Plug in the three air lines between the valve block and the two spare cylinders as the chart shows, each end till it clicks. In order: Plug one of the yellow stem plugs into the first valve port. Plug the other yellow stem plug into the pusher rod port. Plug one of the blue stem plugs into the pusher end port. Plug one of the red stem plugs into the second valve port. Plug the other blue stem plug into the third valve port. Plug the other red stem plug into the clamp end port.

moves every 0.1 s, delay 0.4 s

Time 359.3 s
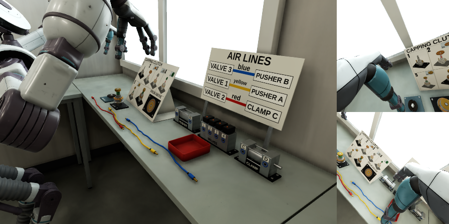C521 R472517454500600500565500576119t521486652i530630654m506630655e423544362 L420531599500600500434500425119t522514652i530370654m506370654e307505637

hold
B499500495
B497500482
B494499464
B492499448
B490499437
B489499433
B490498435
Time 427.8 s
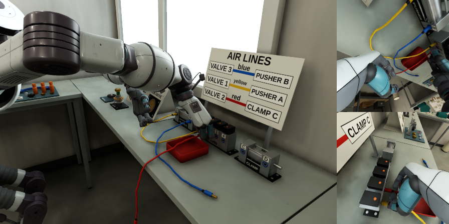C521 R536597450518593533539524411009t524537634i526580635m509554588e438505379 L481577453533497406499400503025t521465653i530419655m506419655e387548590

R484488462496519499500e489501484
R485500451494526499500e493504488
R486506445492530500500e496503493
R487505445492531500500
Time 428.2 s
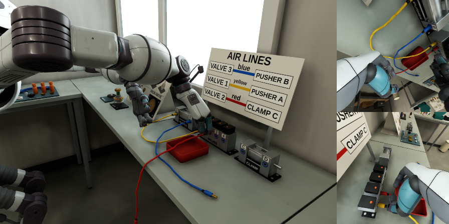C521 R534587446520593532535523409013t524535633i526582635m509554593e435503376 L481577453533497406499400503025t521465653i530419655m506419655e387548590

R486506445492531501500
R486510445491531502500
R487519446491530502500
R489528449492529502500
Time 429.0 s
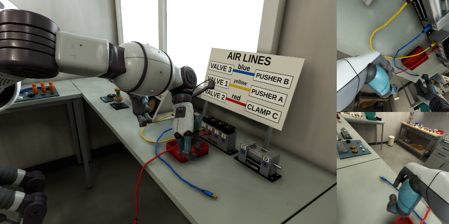C521 R523592401531595491458505409013t524535633i526582635m509554593e431505369 L481576453533497406499400503025t521465653i530419655m506419655e387548590

hold
hold
hold
hold
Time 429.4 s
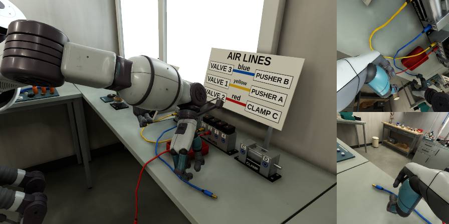C521 R521600390526595481441500419013t524535633i526582635m509554593e433510370 L481577453533497406499400503025t521465653i530419655m506419655e387548590

hold
R500500500
hold
hold
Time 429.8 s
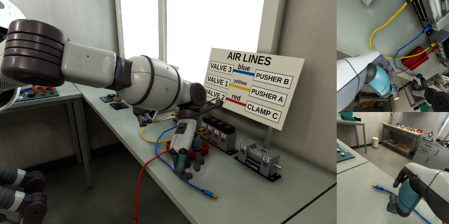C521 R521600390526595480441499419013t524535633i526582635m509554593e434509370 L481577453533497406499400503025t521465653i530419655m506419655e387548590

R505505492500501500500
R510509484
R511512481501501500500
R509512484
R506512490
R503512496
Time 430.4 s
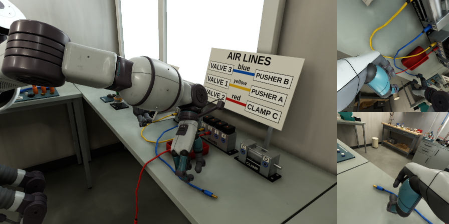C521 R522601388526595480440499420013t524535633i526582635m509554593e434510371 L481577453533497406499400503025t521465653i530419655m506419655e387548590

R501512499
R500511499
R500507500
R500504499
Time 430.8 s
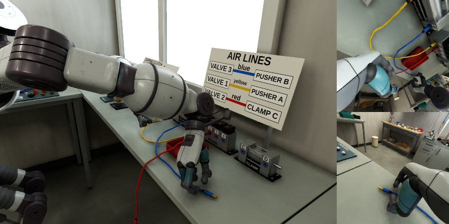C521 R526606383525595481440500420013t524535633i526582635m509554593e435512371 L481577453533497406499400503025t521465653i530419655m506419655e387548590

hold
Rt499500501
Ri500499500
R500504499t500504501i501496501
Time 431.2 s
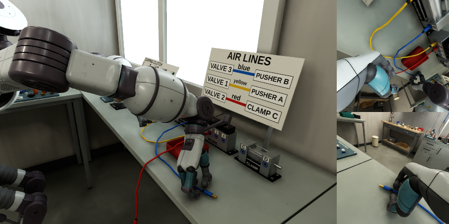C521 R526609383526595481440500420012t525535632i526581635m509554593e436513372 L481576453533497406499400503025t521465653i530419655m506419655e387548590

R500505499
Ri501496501
Ri500495500
Ri500495500
Rt499502500i500495500
Rt499503501i500495501
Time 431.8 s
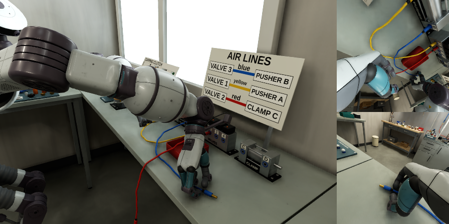C521 R527609383526595481440501420009t524537633i526579635m509554593e436513372 L481576453533497406499400503025t521465653i530419655m506419655e387548590

R499505498t499503501i500495500
Rt499503501i500495500
R500504499t499503501i500495500
R500501499t499503501i500495500
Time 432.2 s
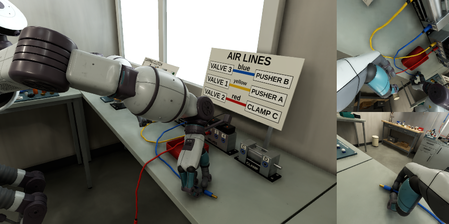C521 R527609383526595481440501420003t525539632i527573635m509554593e436513372 L481576453533497406499400503025t521465653i530419655m506419655e387548590

R499496498t500504500i501495499
R499491498t500505500e498501496
R500486500t500506500i501496498
R500482501t500507496i501493495m500500499
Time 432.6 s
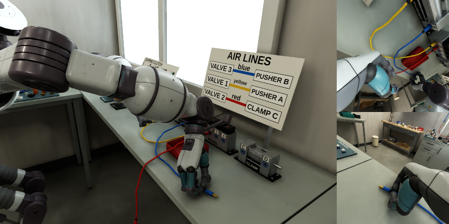C521 R527609383526595481440501420000t525543633i528567635m509554593e436513372 L481576453533497406499400503025t521465653i530419655m506419655e387548590

R500480501t502514492i503485490m500500496
R500487500t503520488i505480486
Rm500500496
Ri504481487m500500496
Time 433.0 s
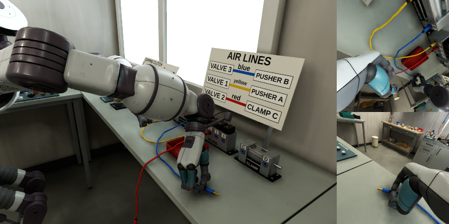C521 R526606382526595481440500420000t525545634i528566637m509554593e435513371 L481577453533497406499400503025t521465653i530419655m506419655e387549590

Rm500500496
Rm500500496
Rm500500496
Rm500500496
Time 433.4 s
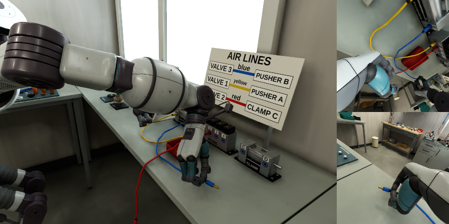C521 R526600382526595481440500420000t525546633i528564636m509554589e434511370 L481577453533497406499400503025t521465653i530419655m506419655e387548590

Rm500500496
R502496504499498498500m500501497
R506488514498494495500m500501498 L501500499
R511477526497489490500 L501499498
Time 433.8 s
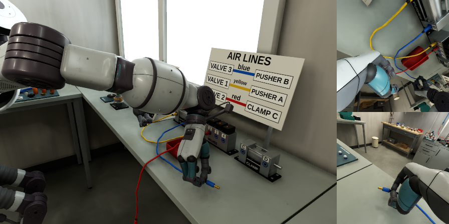C521 R526601382526595481440500420000t525546633i528564636m509554584e434511370 L481577453533497406499400503025t521465653i530419655m506419655e387548590

R515467537496483485500m500501499 L501499497
R516464544497478484500e490487493 L501500497
R513468546499474485500 L502500496
R508478544501472488500 L503500495
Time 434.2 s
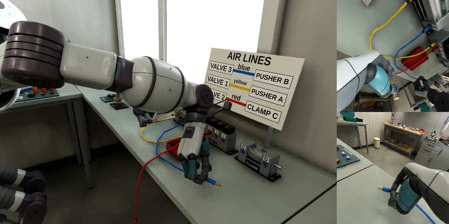C521 R528598385529594481443501418000t525546633i528564636m509555579e434510370 L481577452533497406499400503025t521465653i530419655m506419655e387548590

R502489540503471493500 L503500494
R497498537505470497500 L503500495
R494506535506469499500 L503499495
R493514534507470500500e481531469 L503499495
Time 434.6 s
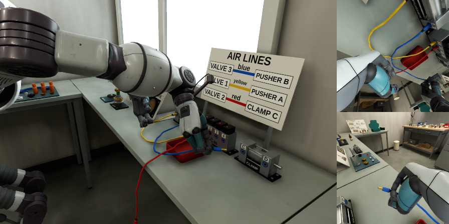C521 R534584403553584490471507405000t525546633i528564636m509556579e430504368 L482576451533497406499400503025t521465653i530419655m506419655e388548589

R493520532507470501500 L503500495
R495524527505474504500 L503500496
R499522520502482508500 L502499496
R502519513499490511500 L502500497
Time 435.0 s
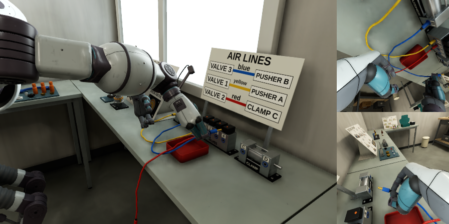C521 R534582420557580519514513402000t525546633i528564636m509556579e423508358 L483576449533497406499400503025t521465653i530419655m506419655e389549586

R505516508497496513500 L502500498
R506514504496499514500 L502500498
R506512503496500513500 L501500498
R505509502496500510500 L501500498
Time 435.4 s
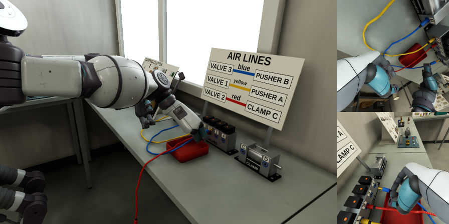C521 R531590433541582541546520413000t525546633i528564636m509556579e420515353 L484576447533497406499400503025t521465653i530419655m506419655e390549585

R502504501498500505500
hold
hold
hold
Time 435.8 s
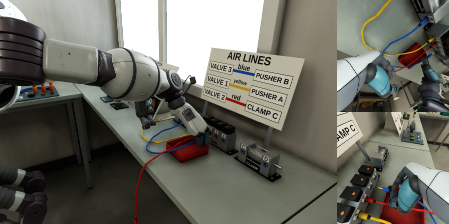C521 R532597435523590537545524414000t525546633i528564636m509556579e427507363 L485576446533497406499400503025t521465653i530419655m506419655e391549583

hold
R502501501501499499500
R504501502502498497500
R504502501502498496500
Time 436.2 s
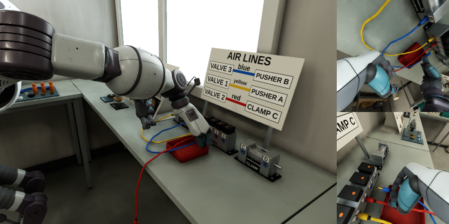C521 R532598436519591536544525413000t525546633i528564636m509556579e429505366 L485576446533497406499400503025t521465653i530419655m506419655e391549583

R504502502502498497500
R504501502502498497500
R504501502502498497500
hold
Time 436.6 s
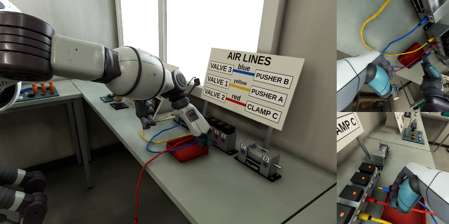C521 R533598436520591537545525414000t525546633i528564636m509556579e429506366 L485576446533497406499400503025t521465653i530419655m506419655e391549583

hold
R500500500500500499500
hold
hold
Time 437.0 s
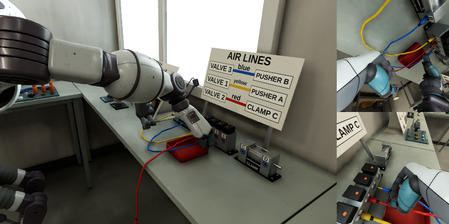C521 R535598437523589540548525416000t525546633i528564636m509556579e428508364 L485576446533497406499400503025t521465653i530419655m506419655e391549583

hold
hold
hold
hold
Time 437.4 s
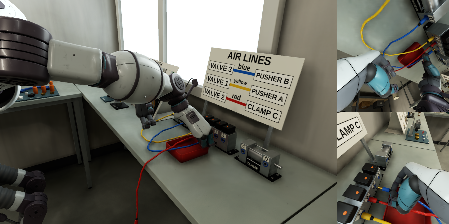C521 R535599437524588541549525417000t525546633i528564636m509556579e428508364 L485576446533497406499400503025t521465653i530419655m506419655e391549583

hold
R504500503
R507500505
R506500504
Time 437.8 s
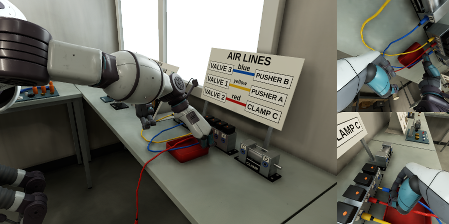C521 R535599437524588541549525417000t525546633i528564636m509556579e428508364 L485576446533497406499400503025t521465653i530419655m506419655e391549583

R504499503
R504499502
R504500502
R503501501
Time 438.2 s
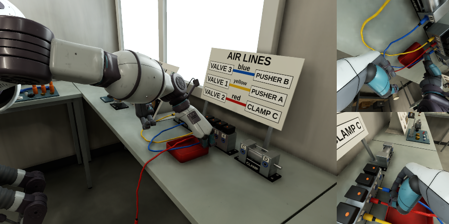C521 R536599438524588541549525417000t525546633i528564636m509556579e429507365 L485576446533497406499400503025t521465653i530419655m506419655e391549583

hold
hold
hold
R504500503
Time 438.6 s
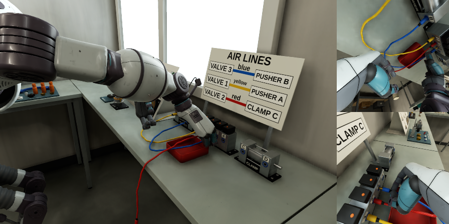C521 R538598439524588541549525417000t525546633i528564636m509556579e430507367 L485576446533497406499400503025t521465653i530419655m506419655e391549583

R508500506
R510500507
R511499507
R511500507
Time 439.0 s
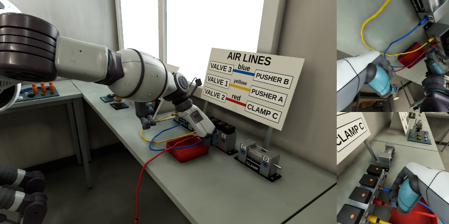C521 R538599439524588541549525417000t525546633i528564636m509556579e431507368 L485576446533497406499400503025t521465653i530419655m506419655e391549583

R512499508
R512500508
R510501507
hold
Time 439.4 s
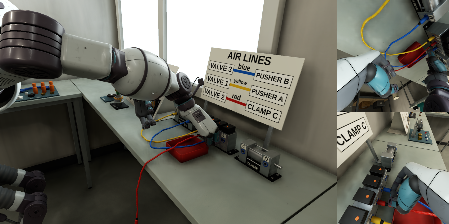C521 R541599440524588540549525417000t525546633i528564636m509556579e433506371 L485576445533497406499400503025t521465653i530419655m506419655e391549583

hold
R506499504
R503499503t501512493i502489492m500499503 L502502502
R502499502t500499499i500504498m500498509
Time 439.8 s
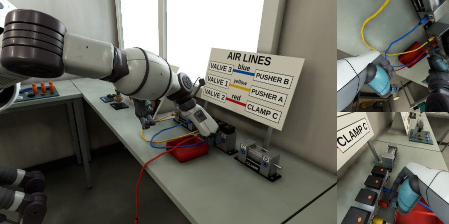C521 R542599441524588540549525416000t525546633i528564635m509556579e433505372 L484576445533497406499400503025t521465653i530419655m506419655e391549583

R502499502t499490501i498515500m500499509
R502498502t499488501i496517500m500500508
R500499501t500488501i496515501m500500507e500501499
R499489499t500495500i499505500e497501495
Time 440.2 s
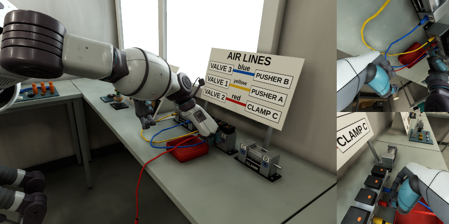C521 R541599441524588541549525417000t526546633i530565635m509555580e433505372 L485576446533497406499400503025t521465653i530419655m506419655e391549583

R497477497t500499500
R488470493501501502500t500501500i500498500
R476471487503503504500t500501500
R462479478506508508500
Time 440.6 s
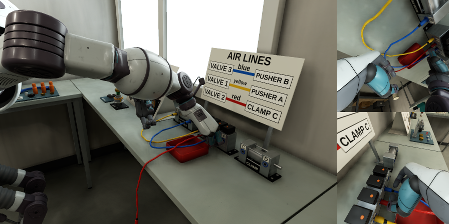C521 R542598442524588541549525417014t524534633i526583635m509554591e433505372 L485576446533497406499400503025t521465653i530419655m506419655e391549584

R450488470509513513500
R444493467510515516500e468537456
R443495468511516517500e469552458
R447498471511515517500
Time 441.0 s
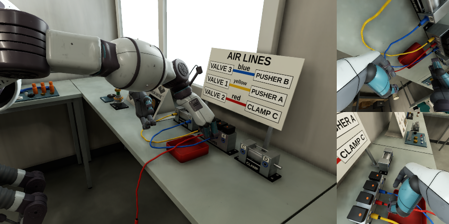C521 R535586437523588542546529416013t524535633i526581635m509554593e428505365 L485576446533497406499400503025t521465653i530419655m506419655e391549583

R451500473510514516500
R452504474510514517500
R451509473511516519500e478573488
R452515473512518520500e476563492
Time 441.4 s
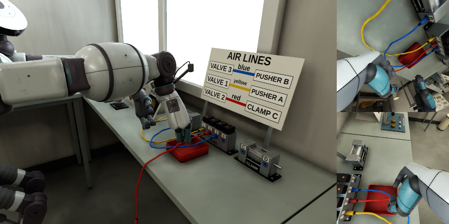C521 R512583424515585551518548414012t524535633i526581635m509554593e414520346 L485576446533497406499400503025t521465653i530419655m506419655e391549583

R455519475512519521500e472545491
R458522478513519520500e468530489
R460524478513518520500e464520487
R461525478513518520500e461514486
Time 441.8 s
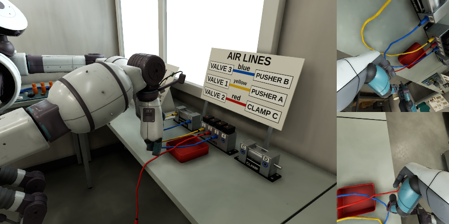C521 R492584413508578562486562423012t524535633i526581635m509554593e404552337 L485576446533497406499400503025t521465653i530419655m506419655e391549583

R464525480513518520500e461507486
R468528483513519520500e463499486
R474530486513519520500e466489486
R480533490513519520500e474490490
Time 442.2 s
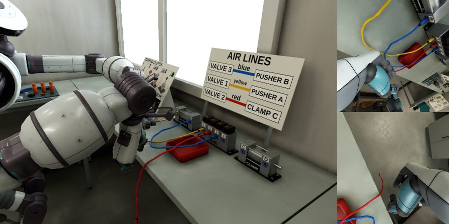C521 R476592405507569572454566441012t524535633i526581635m509554593e390569332 L485576446533497406499400503025t521465653i530419655m506419655e391549583

R487535493513519520500e481500495
R492538497513519519500e487509499
R495539499513519519500e489511500
R497539501512518518500
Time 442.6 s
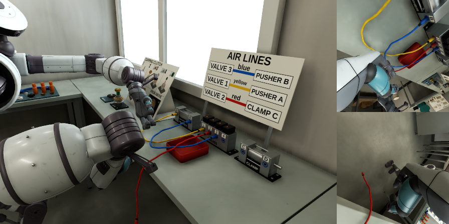C521 R463603398510557582423557470012t524535633i526581635m509554593e374569326 L485576446533497406499400503025t521465653i530419655m506419655e391549583

R497539501512519518500
R497538501512519518500
R496538501512518518500
R497532501511515515500
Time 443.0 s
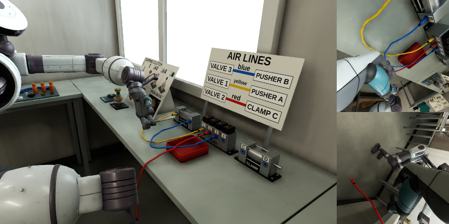C521 R460619397520544588405531506012t524535633i526581635m509554593e367571324 L485576446533497406499400503025t521465653i530419655m506419655e391549583

R497524501508512511500
R498514501504508506500
hold
R500501500
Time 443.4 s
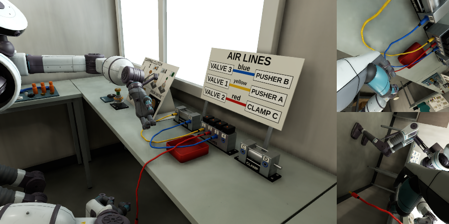C521 R459635397532536588406501534012t524535633i526581635m509554593e364578325 L485576446533497406499400503025t521465653i530419655m506419655e391549583

R500500500500500500500
hold
R504504500
R512510500
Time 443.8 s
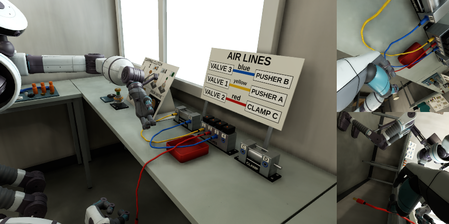C521 R459640397538534586410492542012t524535633i526581635m509554593e361583326 L485576446533497406499400503025t521465653i530419655m506419655e391549583

R520516501
R525521501
R525521501500500500500
R521517501
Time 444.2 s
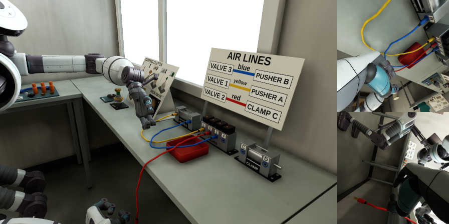C521 R460641397538534586410492542012t524535633i526581635m509554593e361583327 L485576446533497406499400503025t521465653i530419655m506419655e391549583

R513511501
R506505500
hold
hold
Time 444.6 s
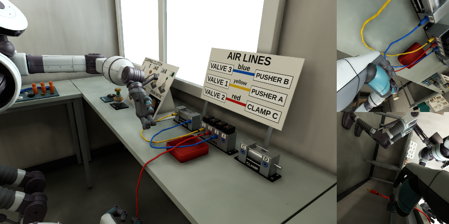C521 R470649398537533587410491542012t524535633i526581635m509554593e373585331 L485576446533497406499400503025t521465653i530419655m506419655e391549583

R499500500
R499504502500500502500
R499512507499500505500
R499517510499501506500
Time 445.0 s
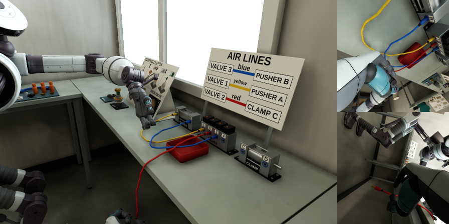C521 R472651398537533587410492542012t524535633i526581635m509554593e377587333 L485576446533497406499400503025t521465653i530419655m506419655e391549583

R500517512499501506500
R501513512499500504500
R504506511499500502500
R504503510
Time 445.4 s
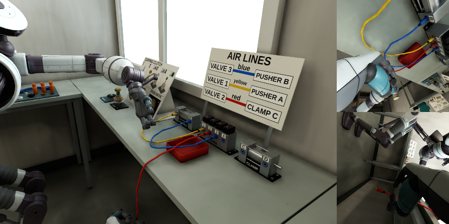C521 R472655400536536586410488542012t524535633i526581635m509554593e378587333 L485576446533497406499400503025t521465653i530419655m506419655e391549583

R504501509
R504500507
hold
hold
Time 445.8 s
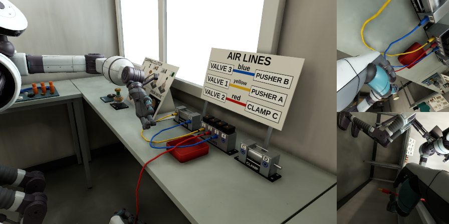C521 R472659404535538586411484543012t524535633i526581635m509554593e381590336 L485576446533497406499400503025t521465653i530419655m506419655e391549583

R500500500
hold
Rt500502500i501497500
R500501500500500501500t500504500i501495500
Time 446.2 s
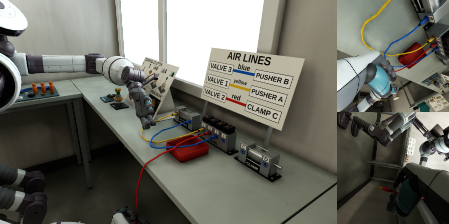C521 R474659407535539585411484543012t524535633i526581635m509554593e382591336 L485576446533497406499400503025t521465653i530419655m506419655e391549583

hold
R501500500t500503500i500495500
Rt500502500i500495500
R500500500i500495500
Rt500503500i501495500
Rt500504500i501495500
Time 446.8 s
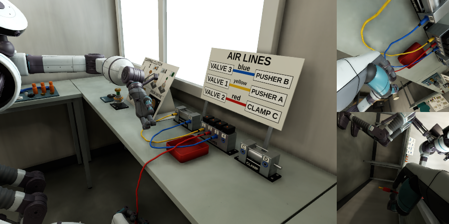C521 R474660407534539585411483543007t524538633i527577635m509554593e382591337 L485576446533497406499400503025t521465653i530419655m506419655e391549583

Rt500504500i501495500
Rt500504500i500495500
R499496499t500504500i500495500
R498489496t500505500i501495499
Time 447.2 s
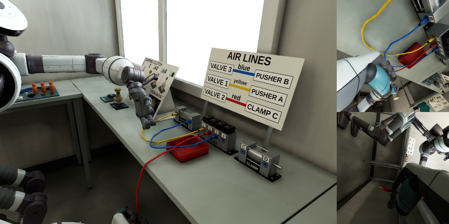C521 R474660407534539585411483543001t524541634i527570635m509554593e382591337 L485576446533497406499400503025t521465653i530419655m506419655e391549583

R497483493t500505500
R496481492t500501499i500499499
R497485494t500508495i501492495m500500498
Rt502516491i503485490m500499496
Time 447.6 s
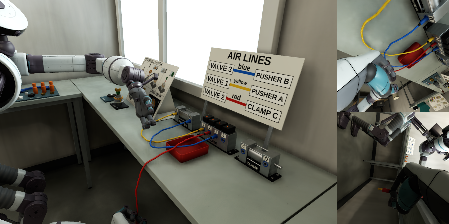C521 R474658407534539585411483543000t524545634i528565636m509554593e382591336 L485576446533497406499400503025t521465653i530419655m506419655e391549583

Rt503521487i505480486
Rm500500496
Rm500500496
R500498498t503521488m500500496
